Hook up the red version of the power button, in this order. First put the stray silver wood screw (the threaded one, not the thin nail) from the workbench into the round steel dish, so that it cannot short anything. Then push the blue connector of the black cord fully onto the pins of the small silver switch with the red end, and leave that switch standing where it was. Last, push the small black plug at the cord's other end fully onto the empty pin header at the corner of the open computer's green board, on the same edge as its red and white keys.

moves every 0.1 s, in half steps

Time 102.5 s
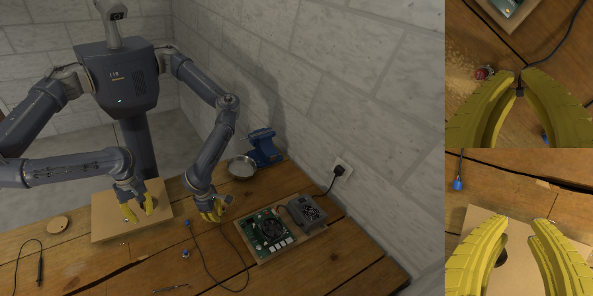C542 R438689363518596479419502441030e344627357 L506711377530595495473503404008e515633459

L520480480513560511500
L522482480511562511500
L524486482509564509500
L524486482507566509500
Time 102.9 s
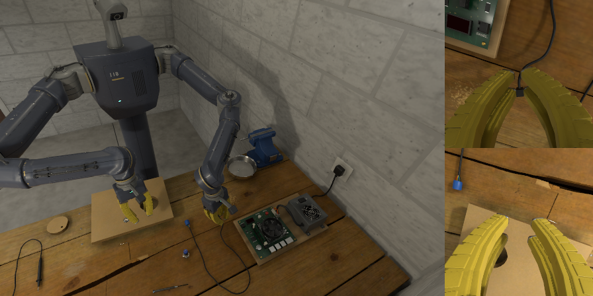C542 R438689363518596479419502441030e344627357 L511707373519598492432507427008e516629460

L525488484505566510500
L525488484503564510500
L525492486501564508500
L525492486499566506500
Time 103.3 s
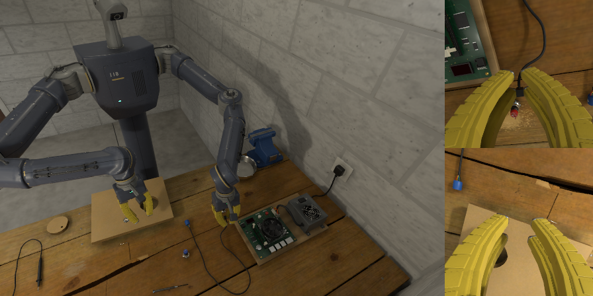C542 R438689363518596479419502441030e344627357 L516705370508599489407503462008e517628461

L525494488497566506500
L525494490497566506500
L525496492495566507500
L524496494492564505500
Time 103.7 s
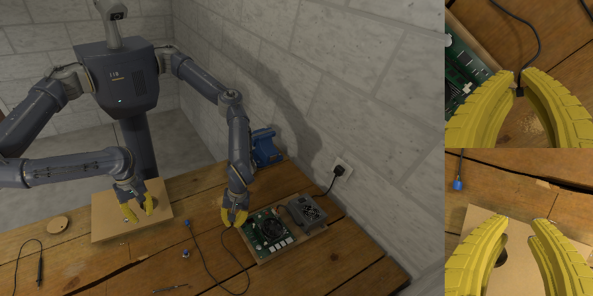C542 R438689363518596479419502441030e344627357 L522703367495599485402497518008e517629460

L522498496488564503500
L520498498486564503500
L520500500486564503500
L518502500486564503500
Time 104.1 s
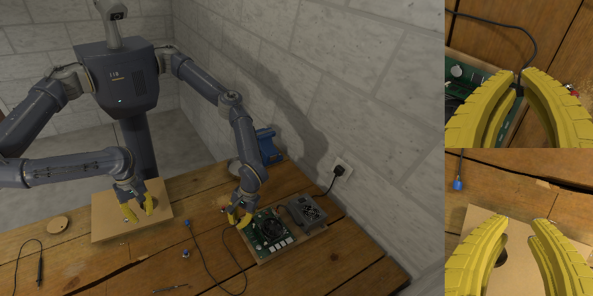C542 R438689363518596479419502441030e344627357 L526703366485597481418498557008e517631461

L514502501484558503500
L512502503484552501500
L510504505488540499500
L506504503492528501500
